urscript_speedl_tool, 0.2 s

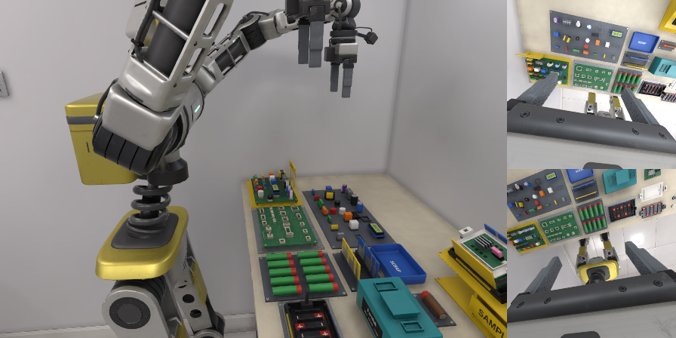R 105 27 660, 0 100 0, 3 0 -100, 110. L 235 121 923, 0 100 0, 3 0 -100, 110. Base. Camera 523, -1 35 94, 100 3 0

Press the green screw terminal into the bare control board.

speedl(in_tool([0.000, 0.000, 0.000, 0.00, 0.00, 0.00]), a=5) # right
rq_move(0) # right
speedl(in_tool([0.000, 0.000, 0.000, 0.00, 0.00, 0.00]), a=5) # left
rq_move(0) # left
set_base([0.094, 0.000, 0.00])
